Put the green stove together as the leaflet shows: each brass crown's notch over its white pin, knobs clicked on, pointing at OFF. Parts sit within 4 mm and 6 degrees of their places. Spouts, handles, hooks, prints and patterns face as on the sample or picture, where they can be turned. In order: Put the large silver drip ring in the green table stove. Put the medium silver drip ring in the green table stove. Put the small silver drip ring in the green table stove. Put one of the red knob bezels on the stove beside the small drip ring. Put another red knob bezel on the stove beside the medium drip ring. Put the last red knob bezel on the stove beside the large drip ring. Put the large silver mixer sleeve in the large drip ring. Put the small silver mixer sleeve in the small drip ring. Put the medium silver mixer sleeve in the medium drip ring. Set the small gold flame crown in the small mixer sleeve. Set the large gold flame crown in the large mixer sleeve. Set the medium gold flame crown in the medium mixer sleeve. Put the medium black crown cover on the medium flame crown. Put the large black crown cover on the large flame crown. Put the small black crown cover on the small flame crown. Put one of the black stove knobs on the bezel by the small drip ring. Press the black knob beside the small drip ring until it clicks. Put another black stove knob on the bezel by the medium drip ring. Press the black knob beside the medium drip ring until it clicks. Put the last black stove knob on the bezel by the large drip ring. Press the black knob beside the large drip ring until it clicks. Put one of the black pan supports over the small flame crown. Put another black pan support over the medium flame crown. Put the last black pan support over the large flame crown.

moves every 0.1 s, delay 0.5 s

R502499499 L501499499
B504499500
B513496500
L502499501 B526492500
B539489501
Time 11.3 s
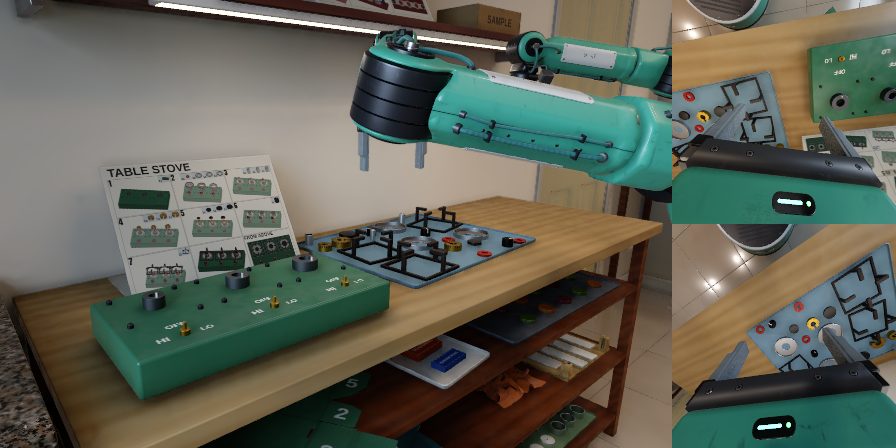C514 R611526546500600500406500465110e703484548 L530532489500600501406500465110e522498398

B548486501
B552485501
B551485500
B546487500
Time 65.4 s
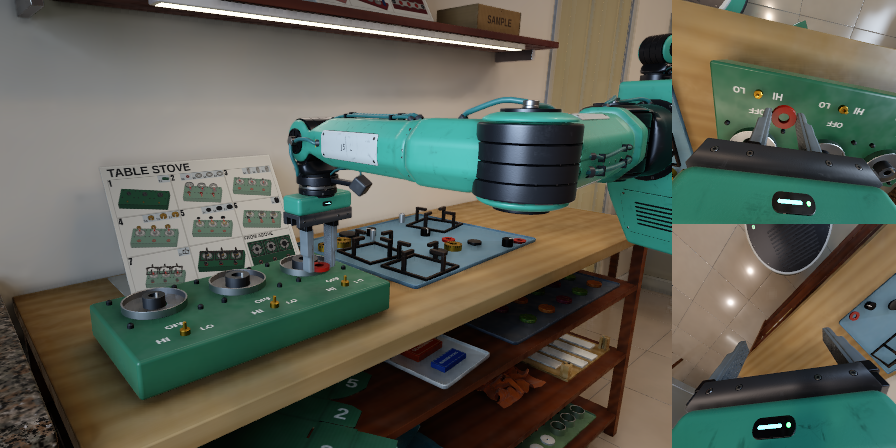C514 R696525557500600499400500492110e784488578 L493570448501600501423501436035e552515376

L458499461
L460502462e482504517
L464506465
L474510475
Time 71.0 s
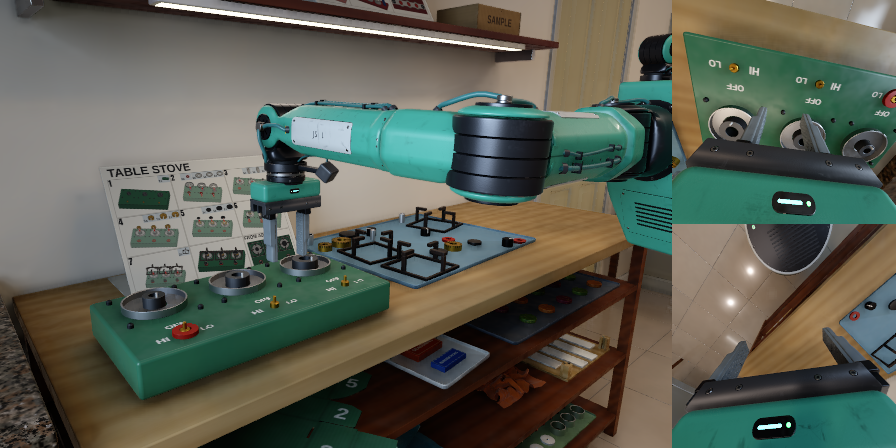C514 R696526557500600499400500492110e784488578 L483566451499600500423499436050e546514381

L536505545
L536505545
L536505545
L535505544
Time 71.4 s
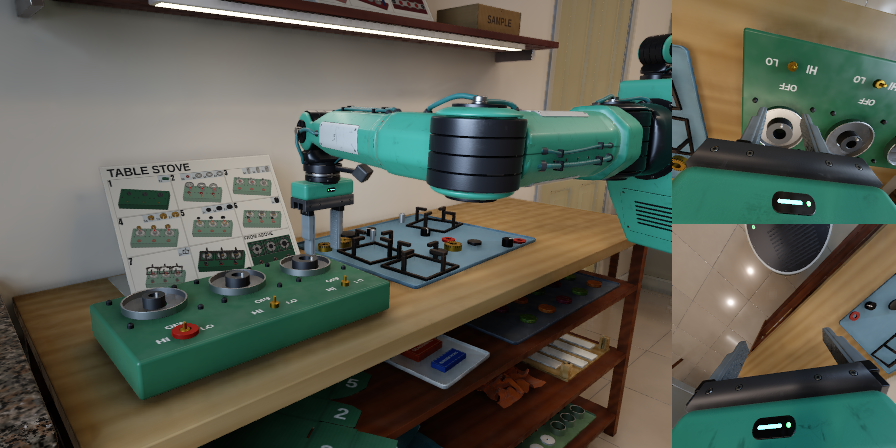C514 R696525557500600499400500492110e784488578 L498568470500600500423500436050e541514386

L535505544
L536505545
L535505545
L536505545
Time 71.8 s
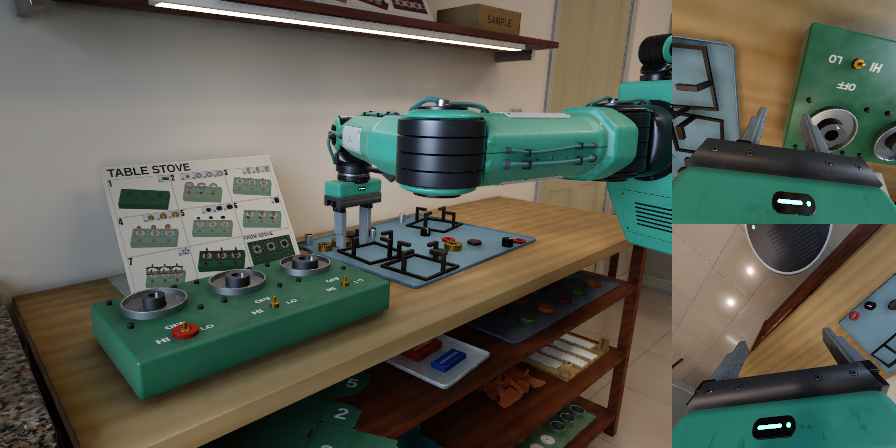C514 R696525557500600499400500492110e784488578 L513571489500600500423500436050e534515396

L535505544
L535506544
L535506544e489504558
L536505545e492502560
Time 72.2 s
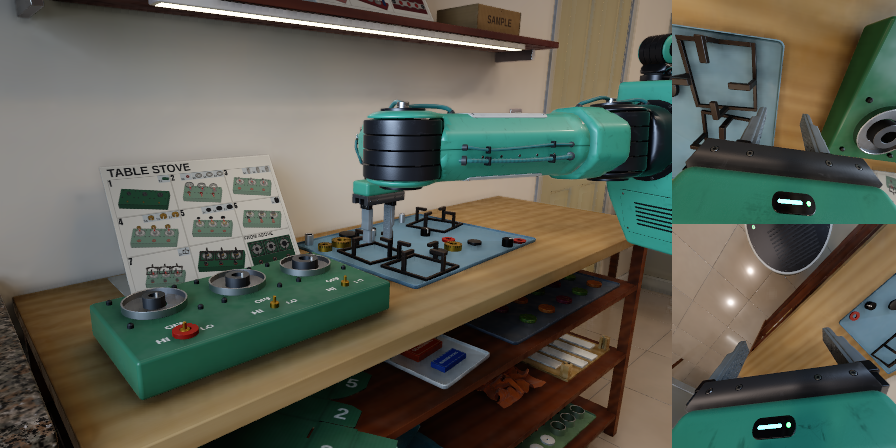C514 R696525557500600499400500492110e784488578 L527574508500600500423500436050e524516411

L535504545
L535505545
L535505545
L535506544
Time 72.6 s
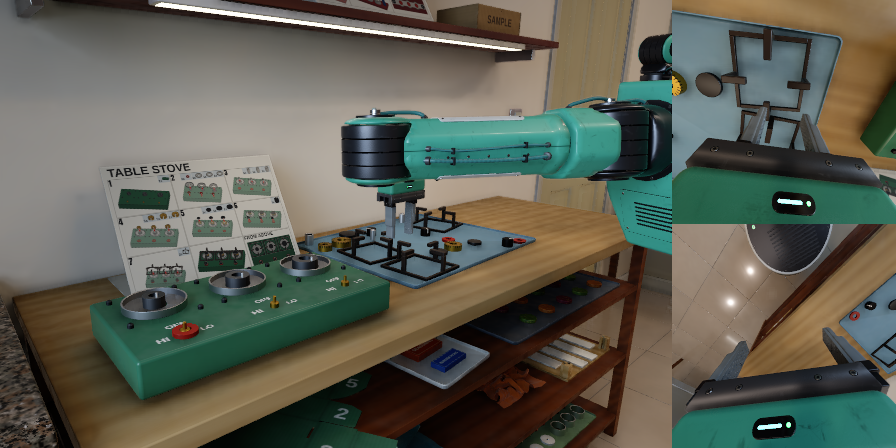C514 R696525557500600499400500492110e784488578 L542576526500600500423500436050e518518433

L535507544e511504559
L535508544501500501500
L535509544
L533513541
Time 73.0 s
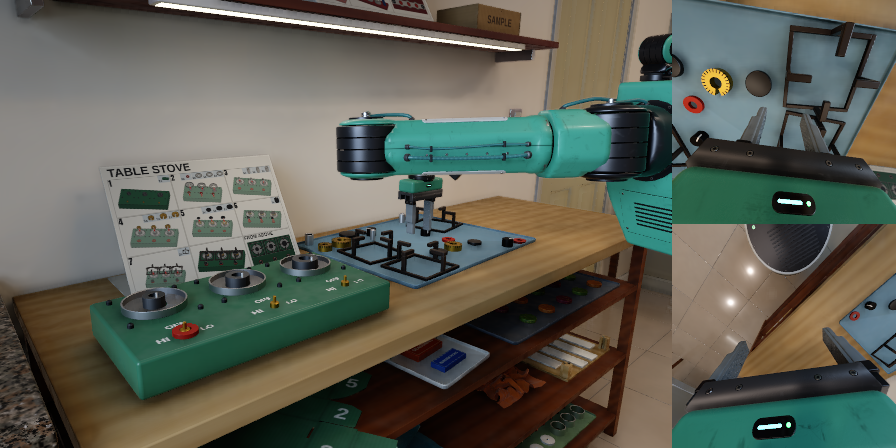C514 R696525557500600499400500492110e784488578 L556579545500600500423500436050e516520458

L529515536
L520516525
L511514514
L505508505
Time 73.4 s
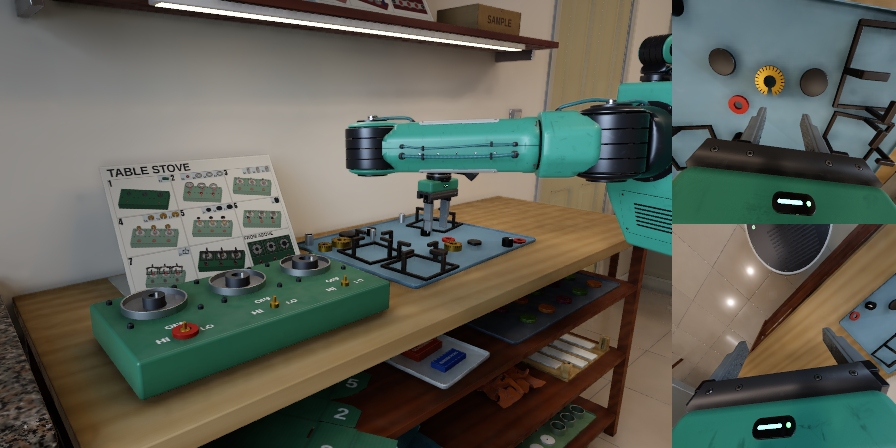C514 R696525557500600499400500492110e784488578 L571582564500600500423500436050e520522482

L502502501
hold
hold
hold
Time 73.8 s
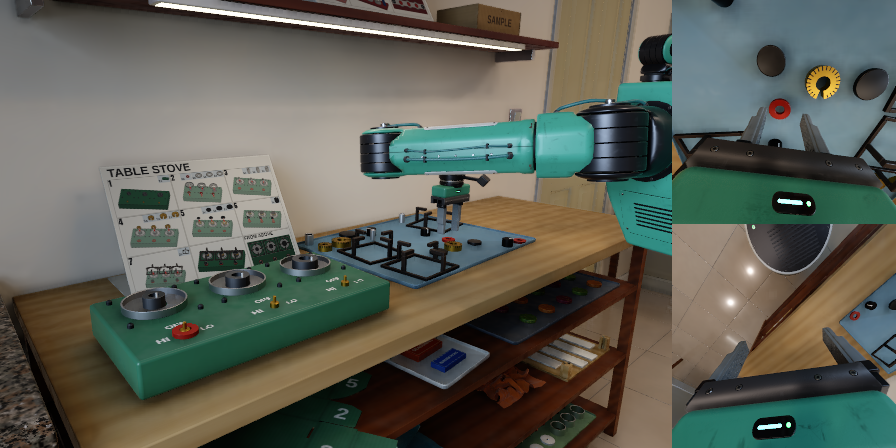C514 R696526557500600499400500492110e784488578 L581589577499600500423500436050e528526500

hold
L499499499
hold
L499499499
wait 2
L501504498500500499500
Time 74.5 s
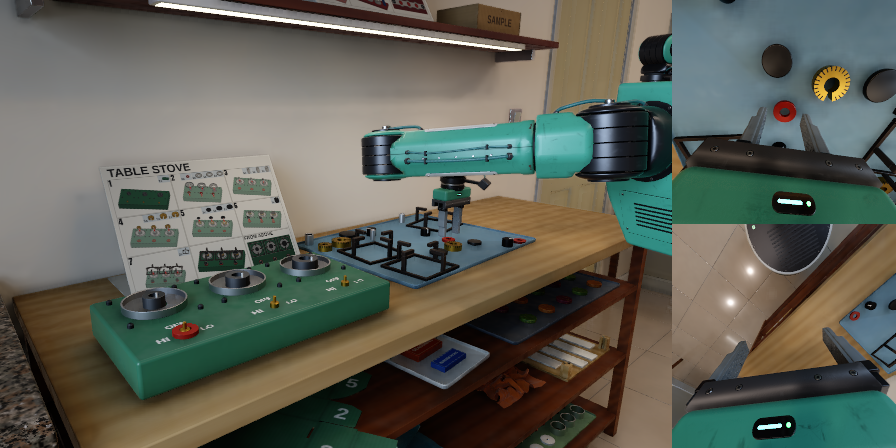C514 R696525557500600499400500492110e784488578 L582590578500600501423500436050e529527501

L501508498
L500508498
L500506499
L501505499e501498502
L501504499e501498502
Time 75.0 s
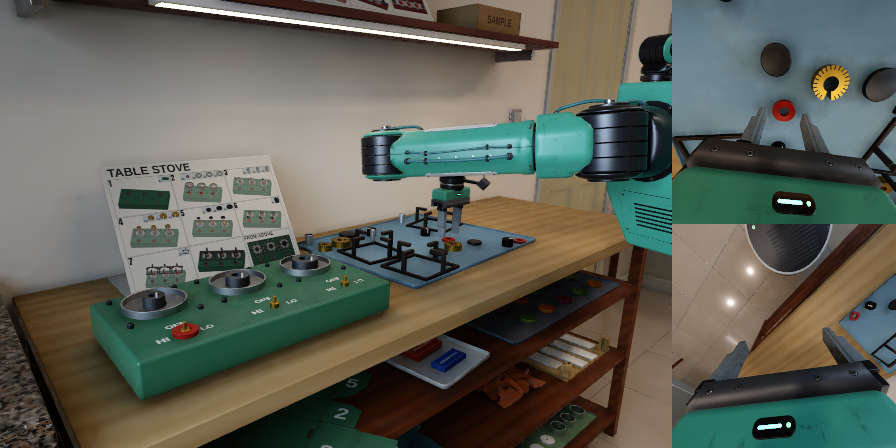C514 R696525557500600499400500492110e784488578 L582590578500600501423500436050e528527501

Le501501501
hold
hold
L500499499500500500460
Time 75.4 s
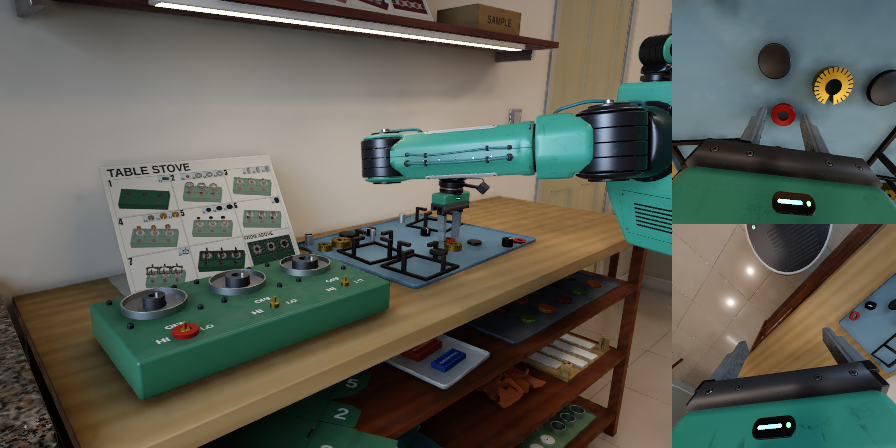C514 R696525557500600499400500492110e784488578 L582593578501600501423501436050e528529501

L500499499500500500460
L500499500500500500460
L500499500500500500490
L500499499500500500490
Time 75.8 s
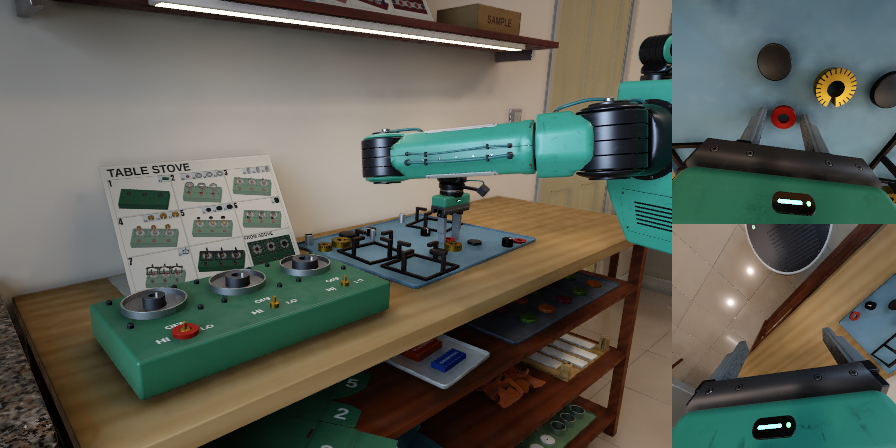C514 R696525557500600499400500492110e784488578 L582595578501600501423501436050e529529501

L500499499500500500490
hold
hold
hold
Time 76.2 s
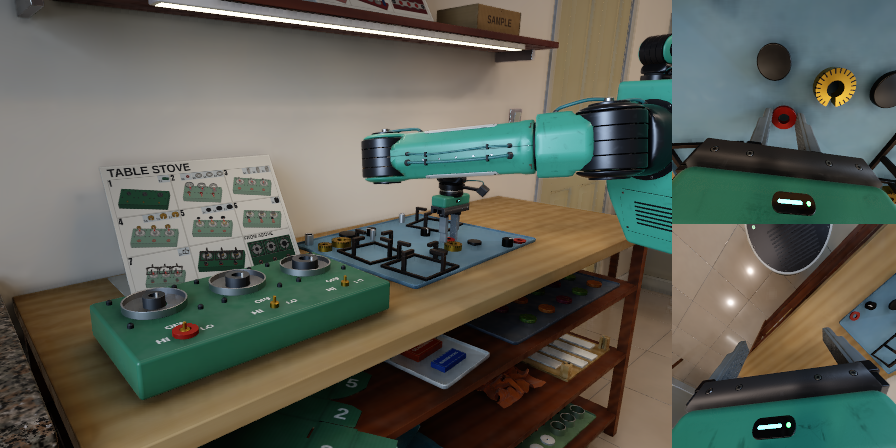C514 R696525557500600499400500492110e784488578 L582595578501600501423501436034e529529501

hold
L499491497
L496483493
L488475482
L480473469
L473476459
L470482455
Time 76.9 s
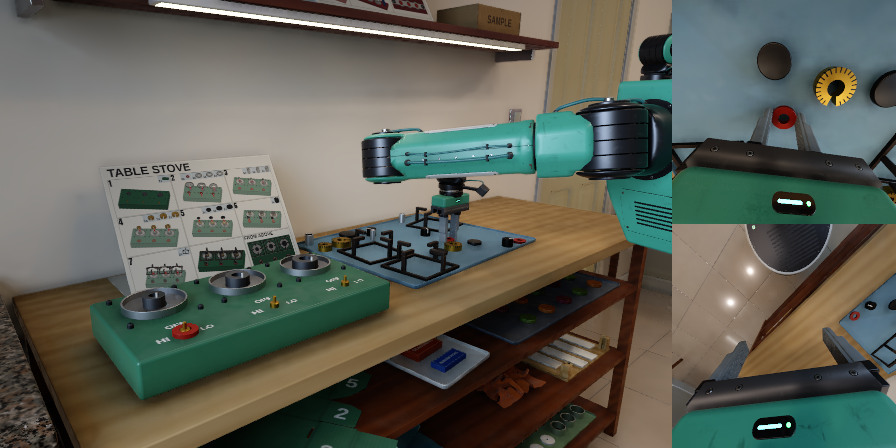C514 R696525557500600499400500492110e784488578 L582595578501600500423501436034e529529501

L468487453e483489446
L468490452
L468492452
L468493451
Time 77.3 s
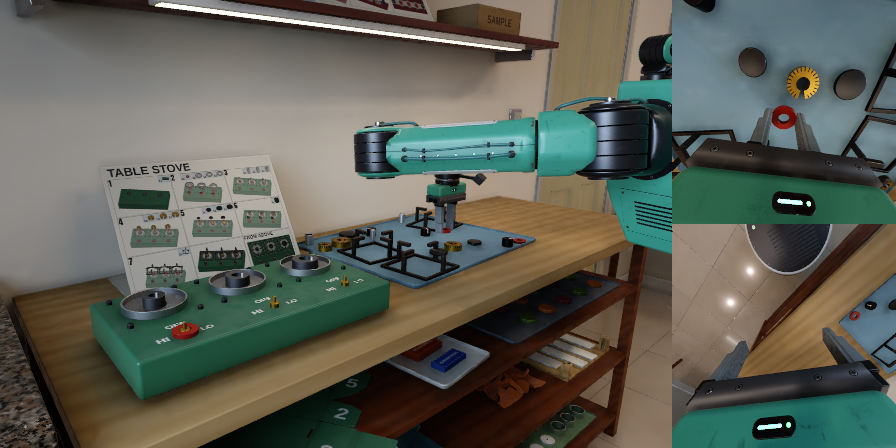C514 R696525557500600499400500492110e784488578 L576585569501600501423501436034e524525493

L467494451
L468494452
L468493452499500499500
L468493452
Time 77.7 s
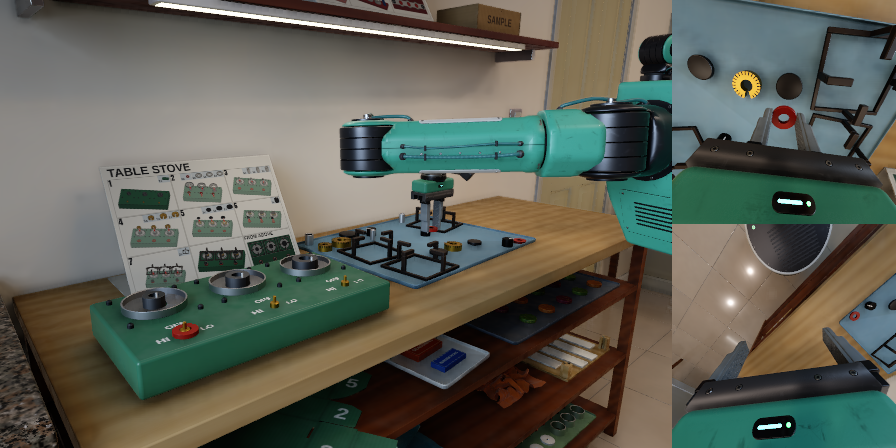C514 R696525557500600499400500492110e784488578 L562580550501600501423501436034e517521471

L467493452
L468494452
L469494452
L469493452e520496450
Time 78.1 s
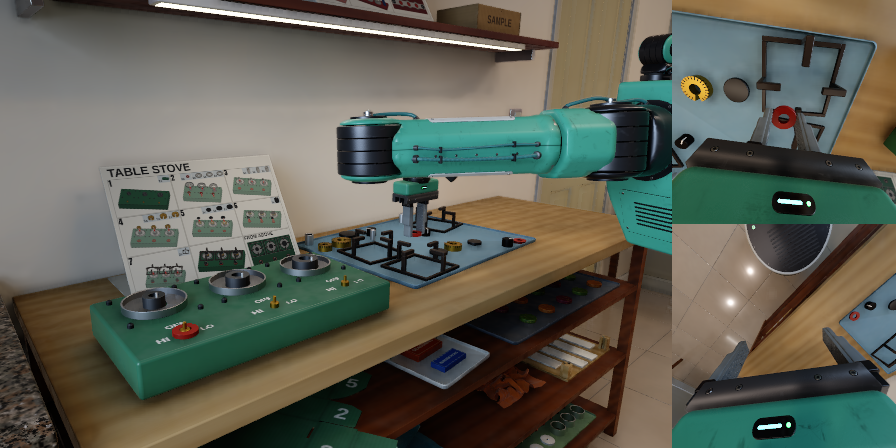C514 R696525557500600499400500492110e784488578 L548578530501600501423501437034e516519445

L468493453e522499454
L468493453
L468494452
L468494452
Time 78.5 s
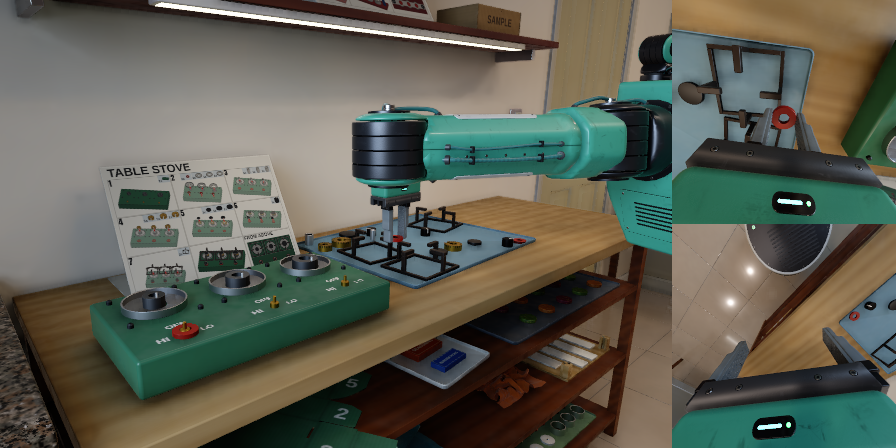C514 R696525557500600499400500492110e784488578 L534575510501600501423502437034e521517420

L468493453
L468493453e523501472
L469493452
L468494452500500500500
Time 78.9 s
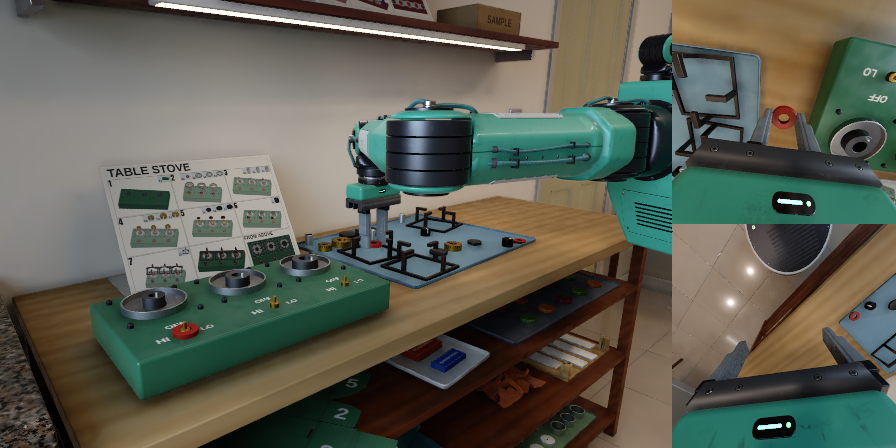C514 R696525557500600499400500492110e784488578 L520573491501600501423501437034e531515400

L468494452
L468494453e515500486
L469495453e513503488
L468498452
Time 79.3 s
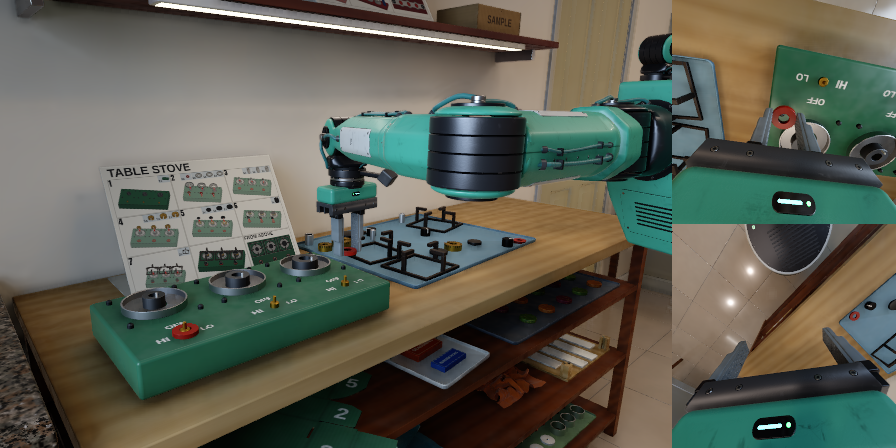C514 R696525557500600499400500492110e784488578 L506570471501600501423501437034e541514386

L470503454
L473508458
L481511471
L489512484
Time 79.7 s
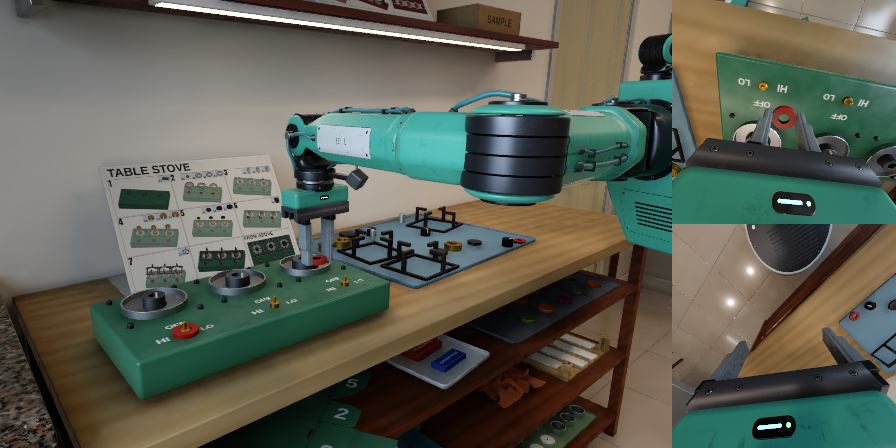C514 R696525557500600499400500492110e784488578 L492568451502600501423502437034e549514378

L497508494
L500502498
hold
hold
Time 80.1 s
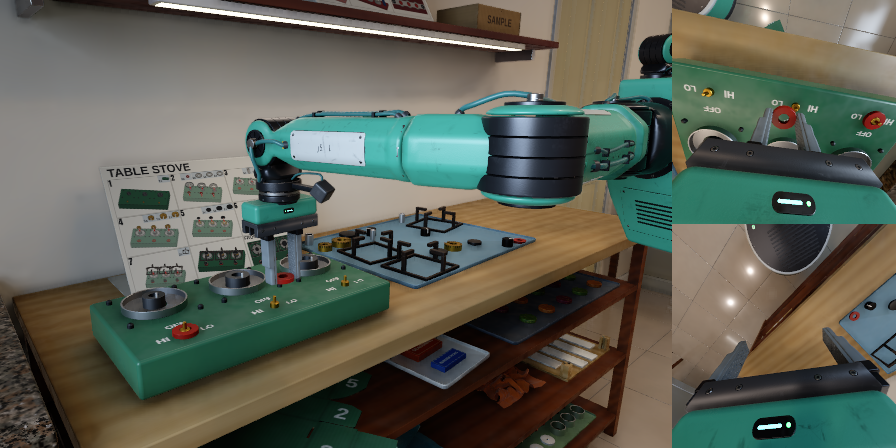C514 R696525557500600499400500492110e784488579 L480571433502600501423502437034e553514375

hold
hold
L502499500
hold
L502499500
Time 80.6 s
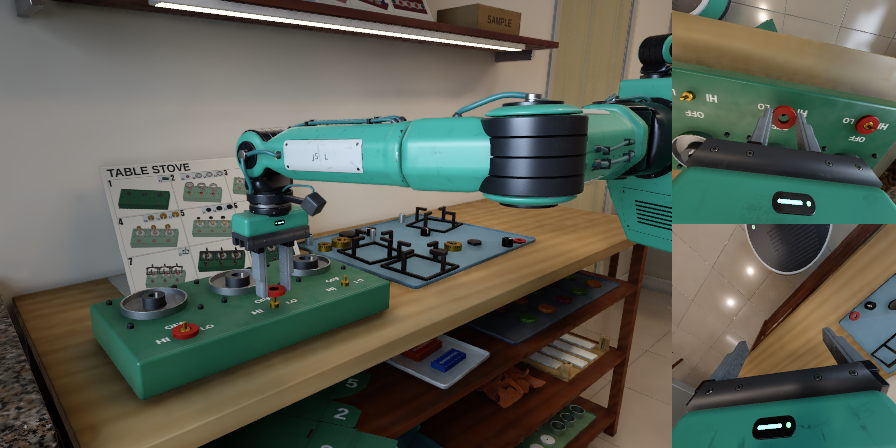C514 R696525557500600499400500492110e784488579 L478574431501600500423501437034e553514375

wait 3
L501499500500500501500
L500501500500500502500e500505500
L500505500
L501508500
L501509500
L501509500
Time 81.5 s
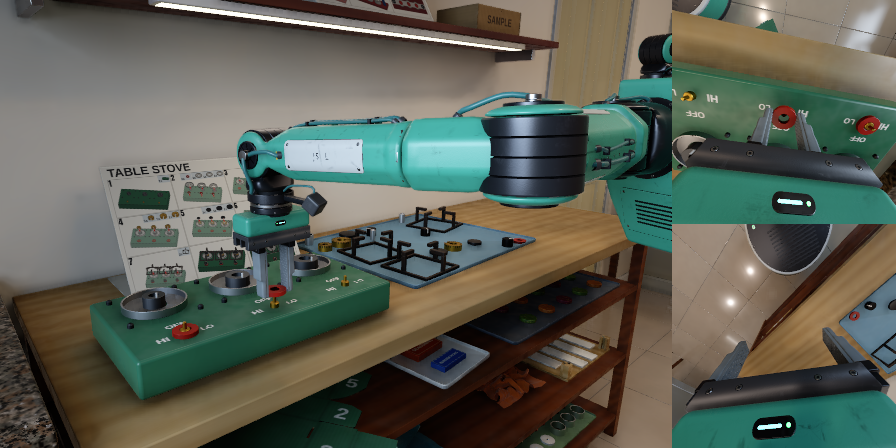C514 R696525557500600499400500492110e784488579 L478574431501600500423501437034e553514375

L501507499
L502504499501500500517
hold
L501499500500500500500
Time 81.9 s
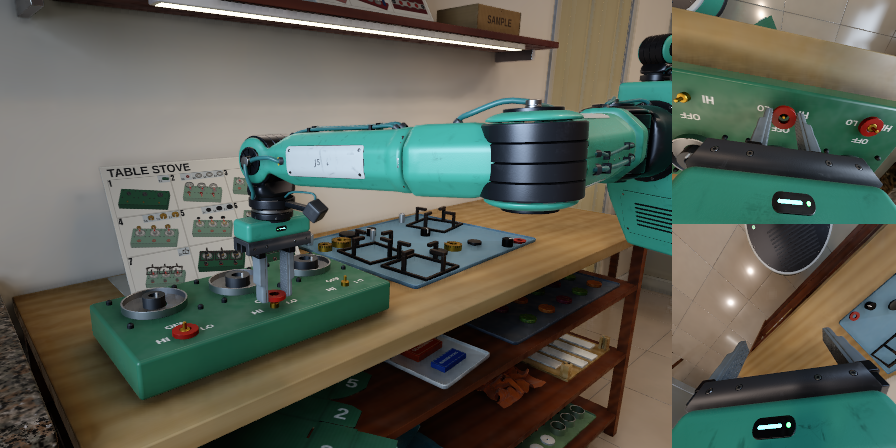C514 R696525557500600499400500492110e784488578 L478577431499600500423500436034e553515375

hold
hold
hold
hold
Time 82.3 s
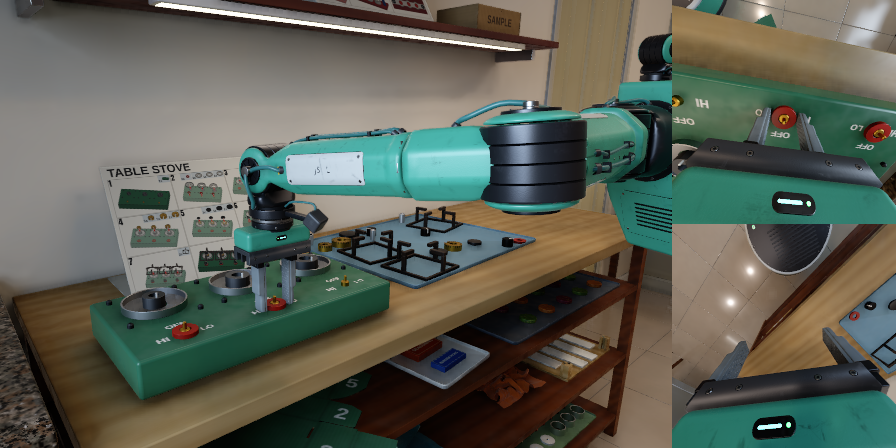C514 R696525557500600499400500492110e784488578 L478580431500600501423500437049e553515375

L502490499
L503481501
L510471509
L520467518
L531472527e504499497
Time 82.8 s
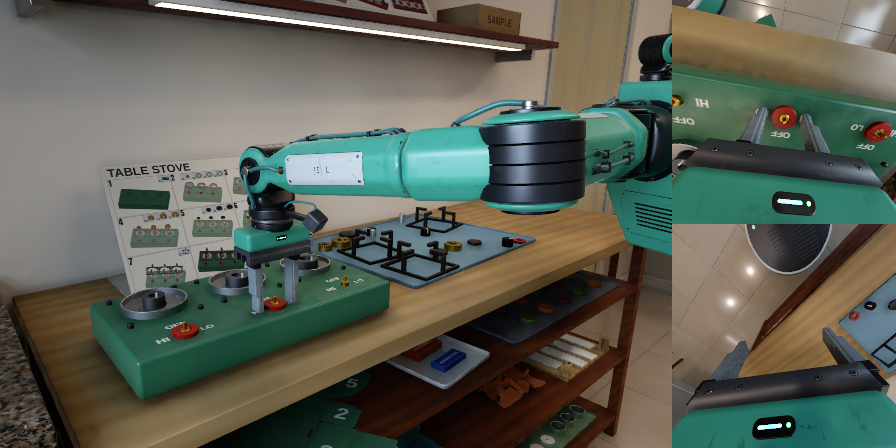C514 R696525557500600499400500492110e784488578 L478580431500600501423500437051e553515375

L538482534e501503499
L542491539
L543496541
L544501541
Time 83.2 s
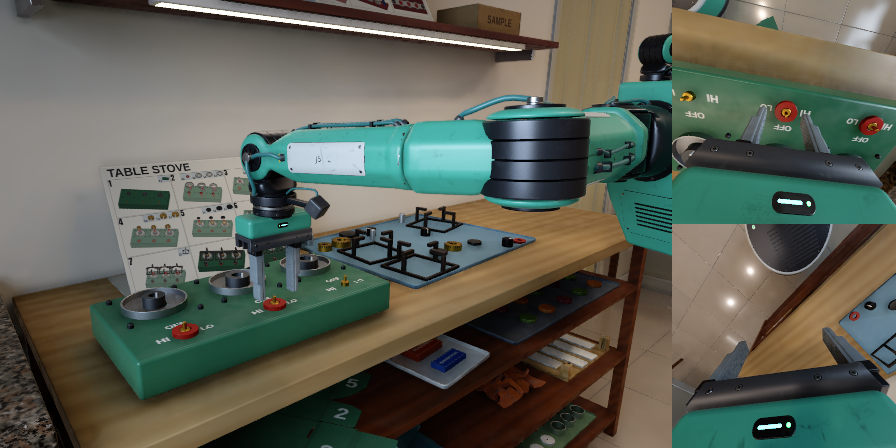C514 R696525557500600499400500492110e784488578 L479573433500600501423500437051e553514375

L544502540e489503509
L543503540e487504510
L543504540501500500491e483503515
L543504541e479502520
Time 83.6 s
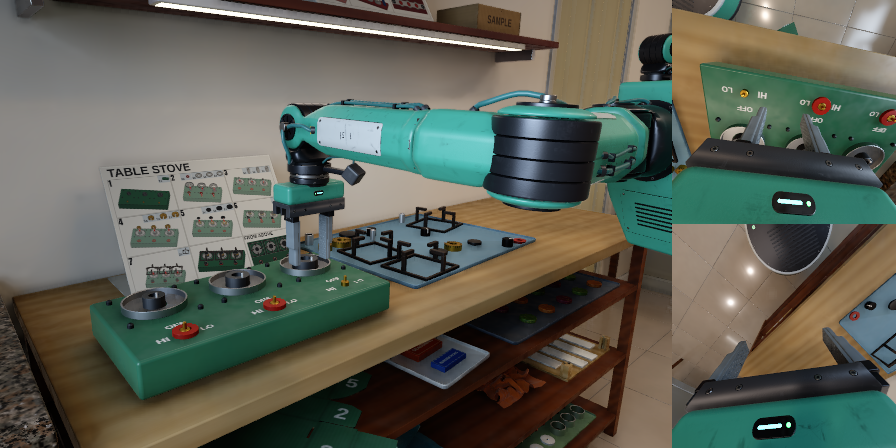C514 R696525557500600499400500492110e784488578 L493565446499600500423500436051e554514374

L543503540
L543503540
L543503540
L543503539
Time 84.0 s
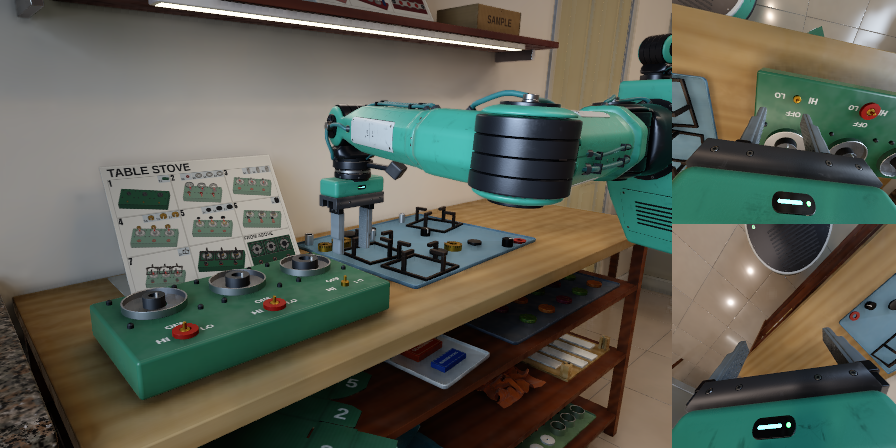C514 R696525557500600499400500492110e784488578 L511566463499600500423500437051e550514377

L543503539500500500500
L543503540
L543503541
L543503540
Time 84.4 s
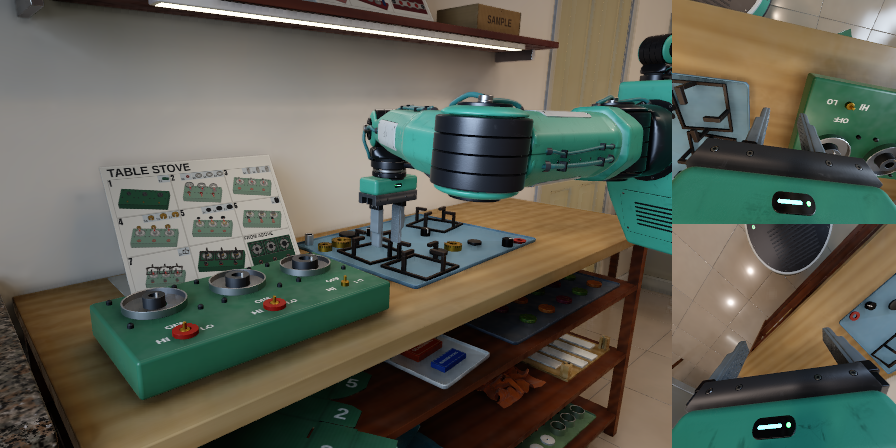C514 R696525557500600499400500492110e784488578 L529568480499600501423500436042e541514386

L543503540
L543503540
L543503539e485506574
L543504540e492504577
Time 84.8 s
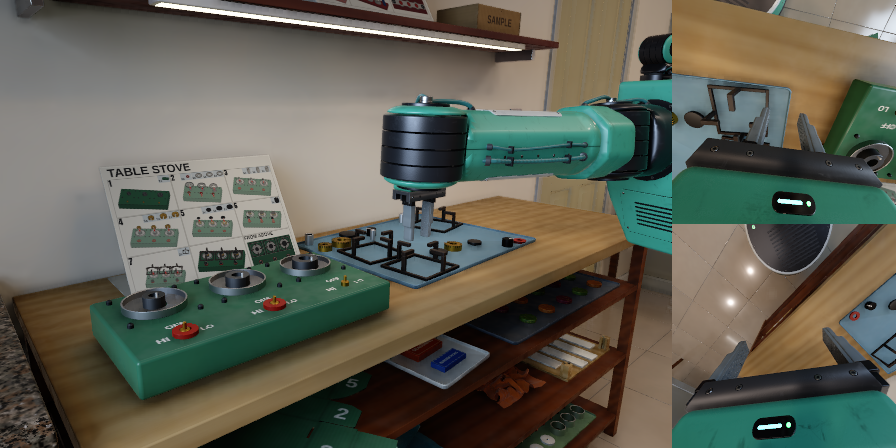C514 R696525557500600499400500492110e784488578 L547569496499600500423499436042e528514405

L542503540e498503577
L543504540
L542503539
L542503539
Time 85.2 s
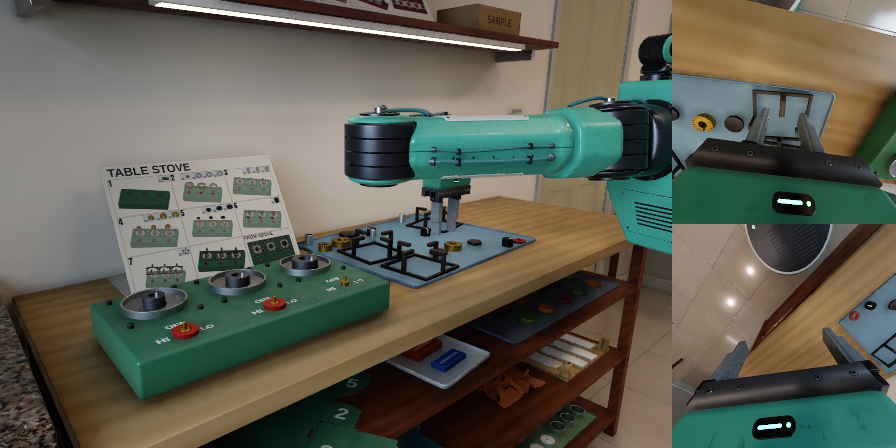C514 R696525557500600499400500492110e784488578 L564571513499600500423499436042e518518433

L542503539501500500500
L542503540
L542504540
L543505540e530503557
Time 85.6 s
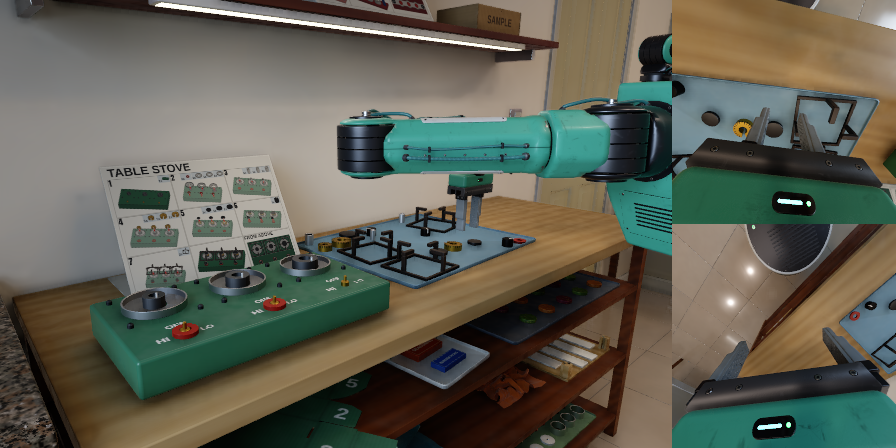C514 R696526557500600499400500492110e784488578 L582573530499600500423499436042e516520464

L542506539
L541508538
L540513537
L536520534
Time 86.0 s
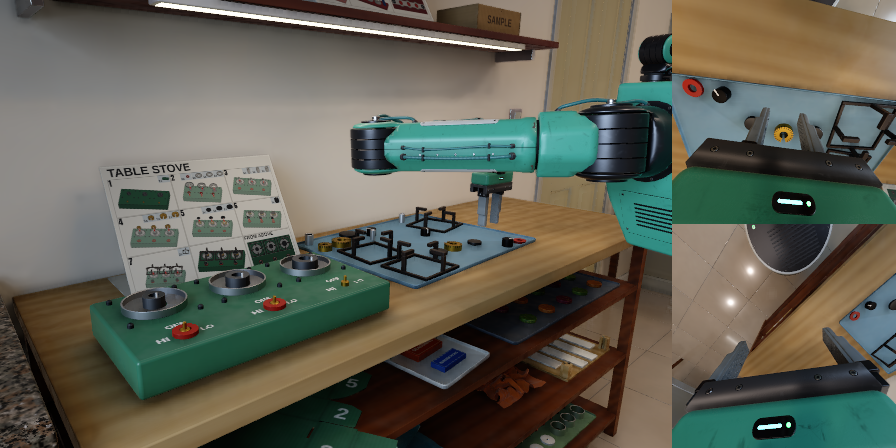C514 R696525557500600499400500492110e784488578 L600574546499600500423500436042e524523493

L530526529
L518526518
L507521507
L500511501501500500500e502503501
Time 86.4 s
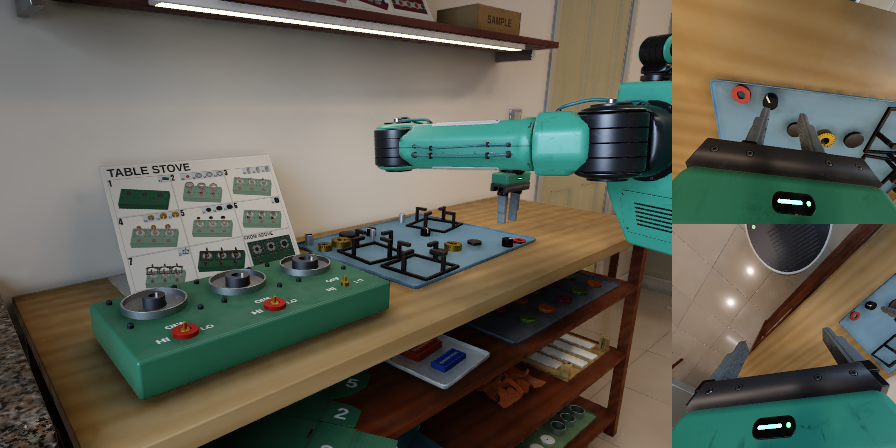C514 R696525557500600499400500492110e784488578 L618577563499600500423499436042e538524516

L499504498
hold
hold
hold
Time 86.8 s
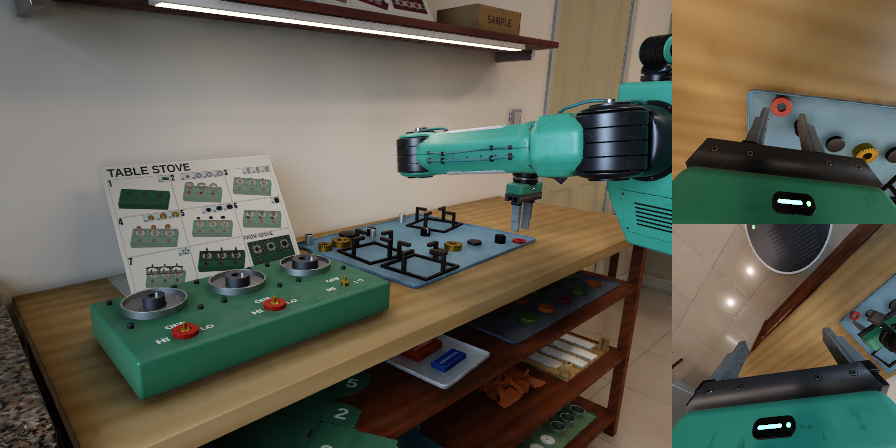C514 R697526557500600499400500492110e784488578 L631587575499600500423499436042e550530528

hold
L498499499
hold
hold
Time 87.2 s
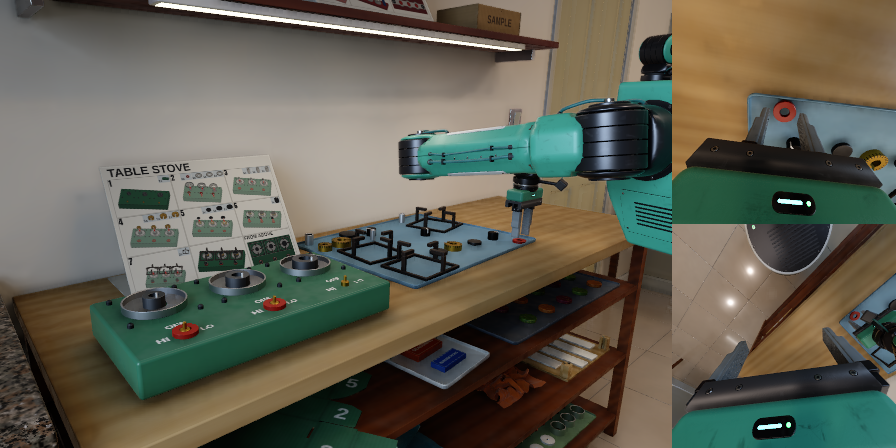C514 R696525557500600499400500492110e784488578 L631590575499600500423500436042e551531528

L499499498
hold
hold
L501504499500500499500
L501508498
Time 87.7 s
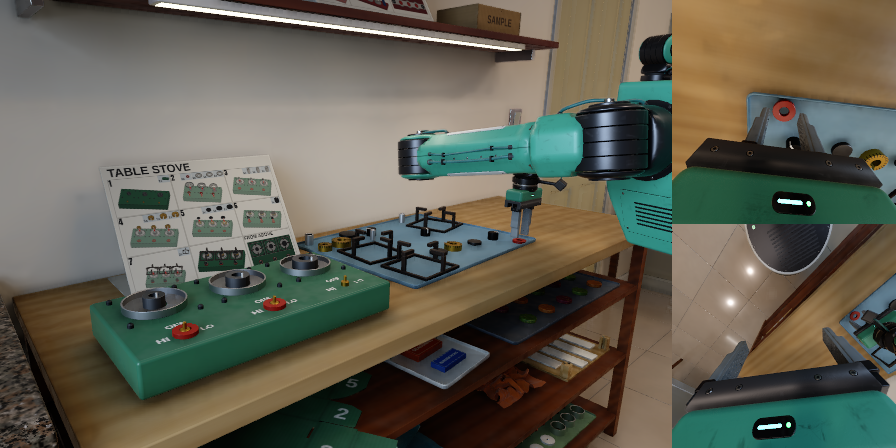C514 R696525557500600499400500492110e784488578 L631590576499600500423500436042e551531528

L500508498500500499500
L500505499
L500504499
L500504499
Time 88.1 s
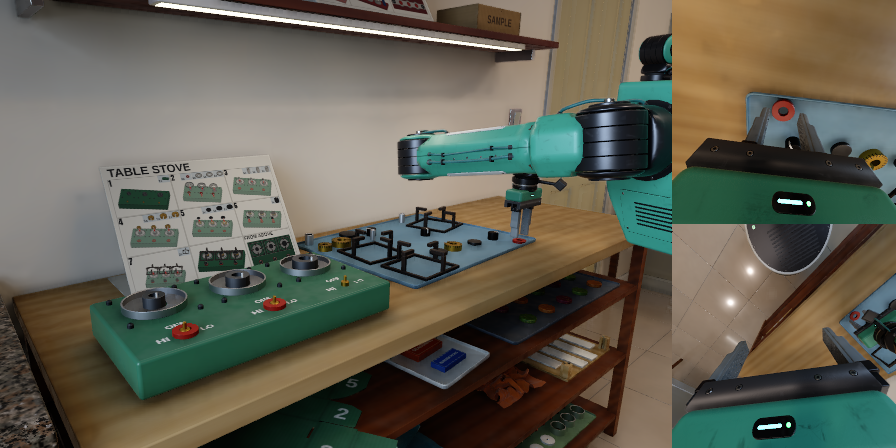C514 R696525557500600499400500492110e784488578 L630590575499600501423500436042e550531528

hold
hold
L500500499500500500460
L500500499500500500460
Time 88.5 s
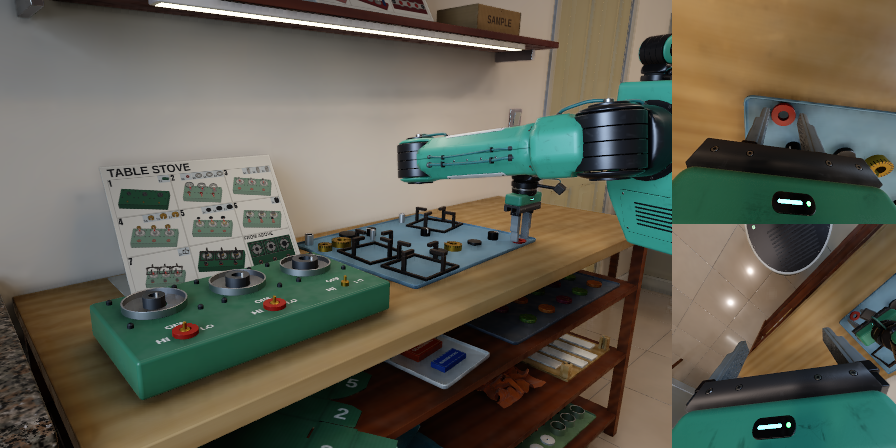C514 R696525557500600499400500492110e784488578 L631593575501600500423501436042e550533527

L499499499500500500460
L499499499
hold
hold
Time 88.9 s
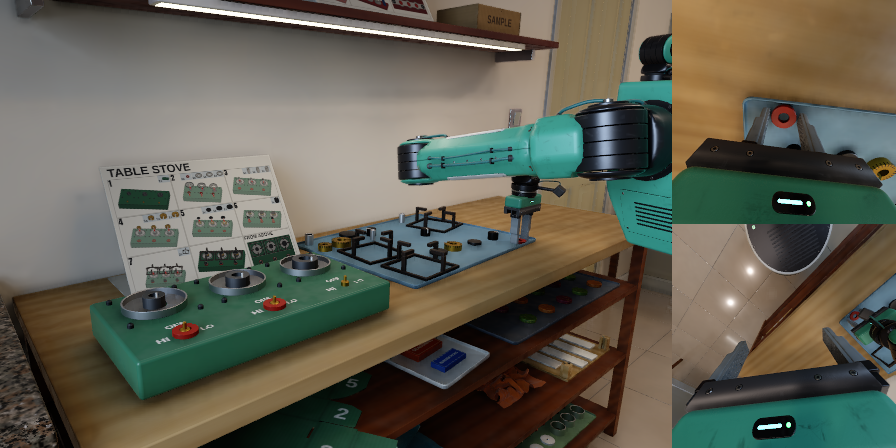C514 R696525557500600499400500492110e784488578 L631594575501600500423501436042e550534527

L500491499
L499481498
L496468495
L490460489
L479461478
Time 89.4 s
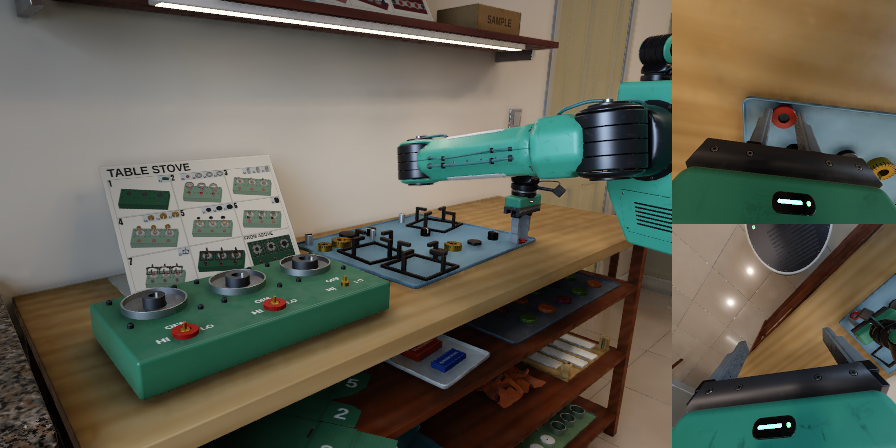C514 R696525557500600499400500492110e784488578 L631594575501600500423501436034e550534527

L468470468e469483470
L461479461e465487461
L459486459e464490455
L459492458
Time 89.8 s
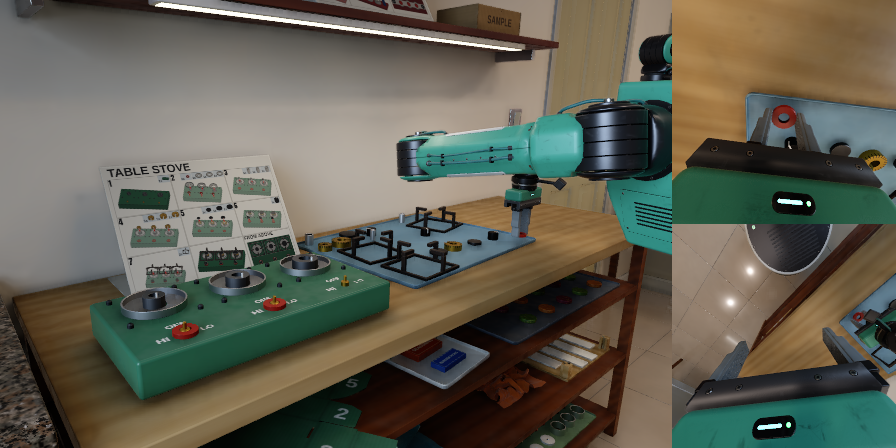C514 R696526557500600499400500492110e784488578 L630588575501600500423501436034e549531527

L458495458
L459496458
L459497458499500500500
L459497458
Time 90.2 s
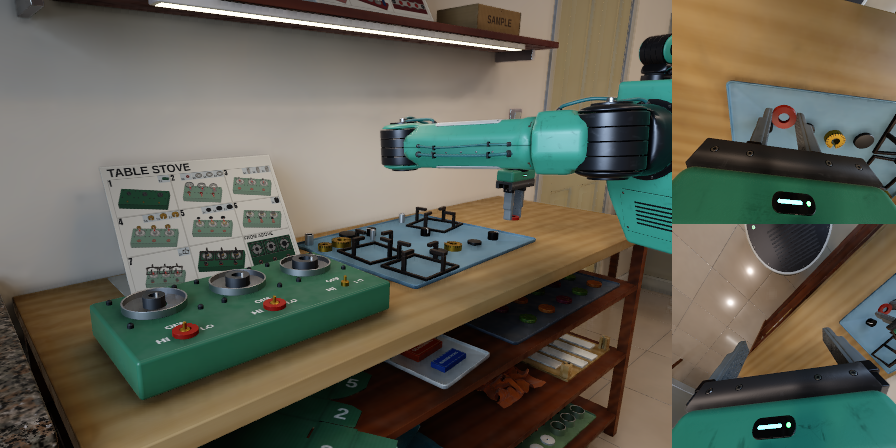C514 R696525557500600499400500492110e784488578 L618575563501600501423501436034e538524515

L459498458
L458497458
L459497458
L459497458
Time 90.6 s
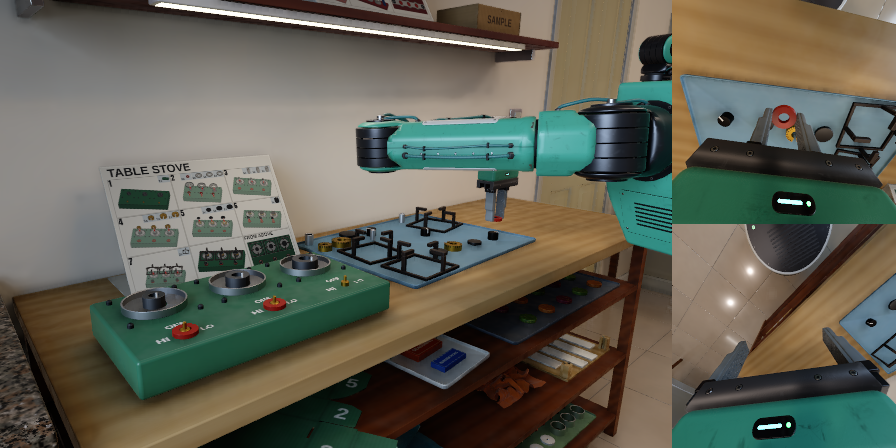C514 R696525557500600499400500492110e784488578 L601572547501600501423501436034e524522493

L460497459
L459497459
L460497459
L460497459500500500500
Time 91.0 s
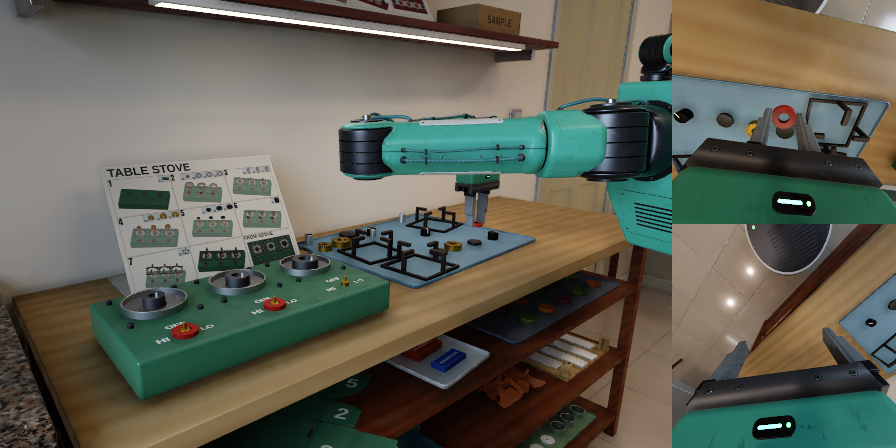C514 R696525557500600499400500492110e784488578 L583571530501600501423501436034e516521464

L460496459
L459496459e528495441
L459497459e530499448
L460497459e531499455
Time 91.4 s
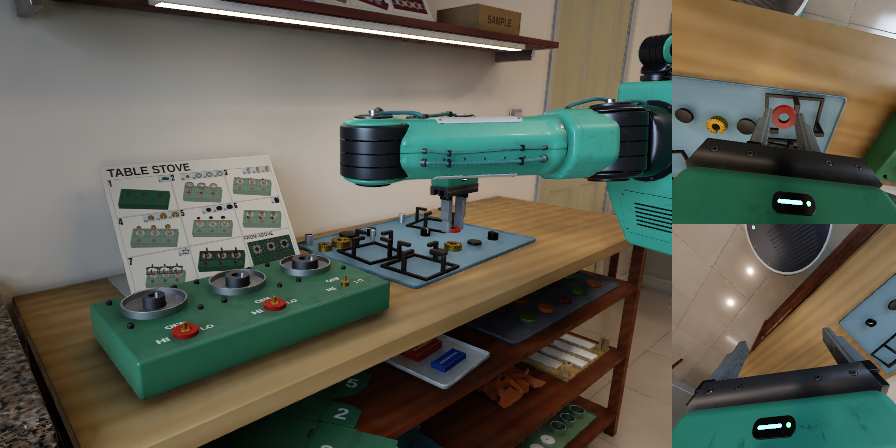C514 R696525557500600499400500492110e784488578 L566570513501600501423501436034e518518432

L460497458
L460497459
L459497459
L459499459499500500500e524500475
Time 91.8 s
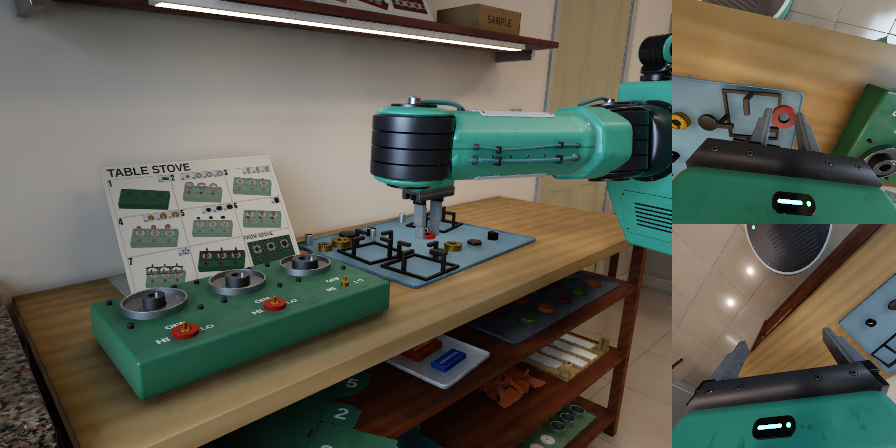C514 R696525557500600499400500492110e784488578 L548569496501600501423501436034e528514404

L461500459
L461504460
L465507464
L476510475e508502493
